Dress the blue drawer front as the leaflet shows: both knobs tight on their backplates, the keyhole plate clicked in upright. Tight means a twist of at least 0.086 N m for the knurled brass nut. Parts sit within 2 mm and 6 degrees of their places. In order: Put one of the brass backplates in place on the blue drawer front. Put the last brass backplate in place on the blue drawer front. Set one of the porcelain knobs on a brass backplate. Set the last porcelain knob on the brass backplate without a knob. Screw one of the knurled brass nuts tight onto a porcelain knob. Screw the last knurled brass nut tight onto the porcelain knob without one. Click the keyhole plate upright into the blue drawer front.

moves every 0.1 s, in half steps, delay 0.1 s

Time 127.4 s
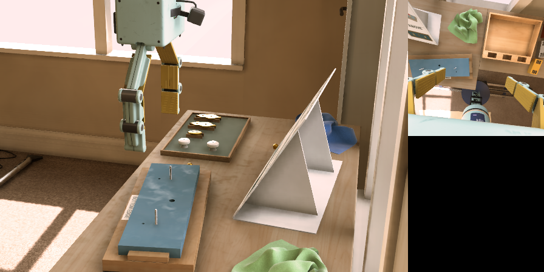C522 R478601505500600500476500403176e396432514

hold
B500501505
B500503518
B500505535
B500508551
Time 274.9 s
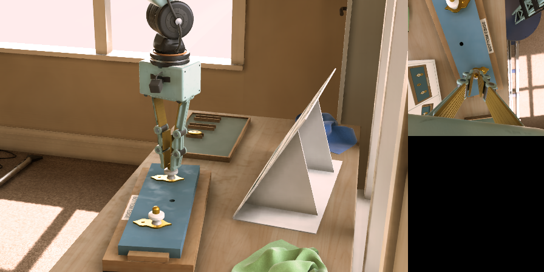C522 R480653594500600499417500556014e436461574

R500500500501562498500
R500500500500528500500
hold
hold
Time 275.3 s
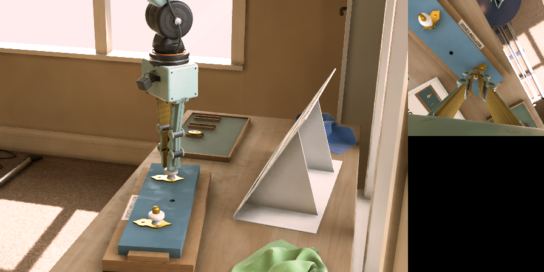C522 R480653594500600500442500582014e436461574

R500500500501500498514
R500500500501500498508
hold
hold
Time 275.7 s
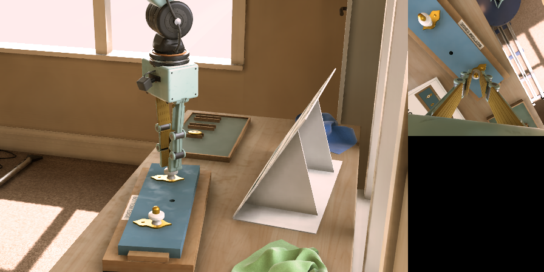C522 R480653594500600500442500582028e436461574

hold
hold
R500500500500494500500
R500500500500462500500
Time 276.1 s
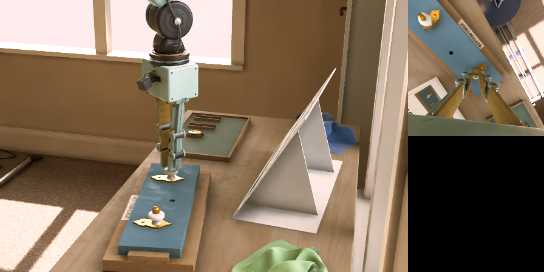C522 R480653594500600500442500581022e436461574

R500500500500432500500
R500500500500418500500
R500500500500416500500
R500500500498416499500
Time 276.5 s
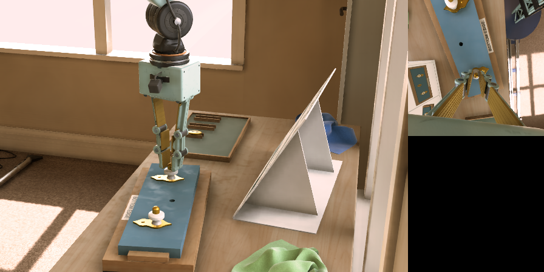C522 R480653594500600500410500544022e436461574

R500500500498416499500
R500500500500418500500
R501500498500420500500
R500500500500422500500
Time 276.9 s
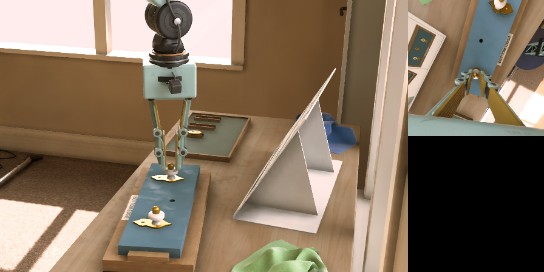C522 R480653594501600500400501491022e435461574

R499500502500422500500
R500500500500420500500
R500500500500420500500
R500500500500422500500
